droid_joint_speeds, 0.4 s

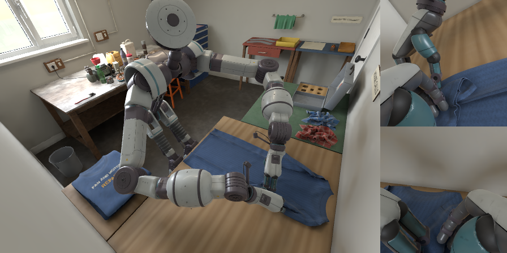R joints 68 47 -37 96 63 -54 38, 819 -217 30, 0 53 -85, 100 2 1, 20, tips 21 38 154, 30 78 154, 6 78 155. L joints 114 23 -100 87 87 -37 -3, 773 -134 23, 1 -4 -100, -39 92 -5, 43, tips 21 -27 153, 30 -90 154, 6 -90 154. Torso joints 396. Base. Camera 836 -713 797, -52 58 -63, 79 61 -8

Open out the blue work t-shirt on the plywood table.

[0.00, 0.00, 0.00, 0.00, 0.00, 0.00, 0.00, 0.82, 0.000, 0.000, 0.000, 0.000, 0.000, 0.000, 0.000, 0.000, 0.000, -0.01, 0.04, 0.01, 0.04, -0.01, 0.02, 0.00, 0.83, 0.004, -0.036, -0.006, 0.000, 0.022, -0.003, 0.000, 0.015, -0.003, 0.000, 0.000, 0.000, 0.000]
